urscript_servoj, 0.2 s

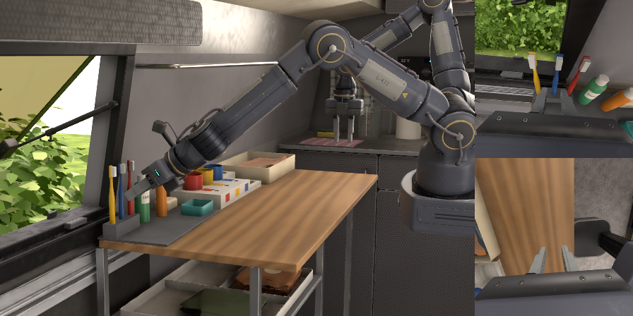R joints 28 16 26 113 -33 56 -74, 392 -283 982, 0 0 -100, -100 0 0, 30. L joints 20 51 -11 71 -93 -17 69, 716 443 930, 82 -1 -58, 0 -100 1, 26. Torso joints 539. Base. Camera 6 1689 1239, 35 -92 -16, -94 -35 0
servoj([0.4953, 0.2740, 0.4463, 1.9754, -0.5748, 0.9752, -1.2959]) # right
rq_move(185) # right
servoj([0.3562, 0.8859, -0.1994, 1.2334, -1.6207, -0.2951, 1.2046]) # left
rq_move(195) # left
set_torso([0.539])
set_base([0.000, 0.000, 0.0000])

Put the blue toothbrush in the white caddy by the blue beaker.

servoj([0.3553, 0.8888, -0.2005, 1.2281, -1.6204, -0.2947, 1.2055]) # left
